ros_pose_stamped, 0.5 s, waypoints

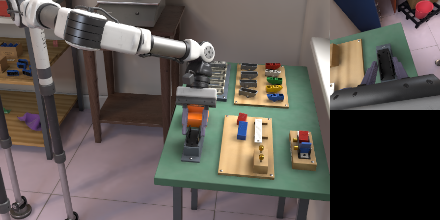R 780 -20 52, 17 -58 -80, -96 -28 0, 41. Base. Camera 1205 -1057 760, -38 78 -50, 90 43 -2
pose: {position: {x: 0.7799, y: -0.0197, z: 0.0522}, orientation: {x: 0.757, y: -0.570, z: 0.255, w: 0.193}}
gripper: {position: 0.0407}
base: {forward: 0.0000, left: 0.0000, turn_left: 0.000}

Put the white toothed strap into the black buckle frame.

pose: {position: {x: 0.7940, y: -0.0029, z: 0.0814}, orientation: {x: 0.756, y: -0.572, z: 0.254, w: 0.194}}
base: {forward: 0.0001, left: -0.0002, turn_left: 0.000}
